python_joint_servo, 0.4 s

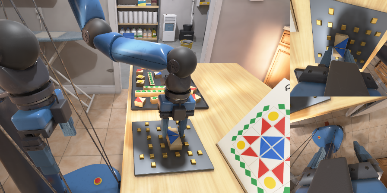R joints 10 -49 144 1 -89 -10, 172 -228 108, 10 0 -99, 0 -100 0, 94. L joints -40 20 73 0 -93 -45, 444 -94 33, 0 0 -100, -100 -7 0, 42. Torso joints 802. Base. Camera 348 -501 406, 2 85 -52, 100 -2 1
right.servo_j([0.180, -0.858, 2.513, 0.020, -1.555, -0.181])
right.gripper.move(0.094)
left.servo_j([-0.706, 0.348, 1.272, 0.000, -1.619, -0.792])
left.gripper.move(0.042)
torso.move(0.802)
base.move(0.000, 0.000, 0.000)

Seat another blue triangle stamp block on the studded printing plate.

right.servo_j([0.182, -0.857, 2.512, 0.020, -1.555, -0.182])
left.servo_j([-0.706, 0.347, 1.293, 0.000, -1.640, -0.792])
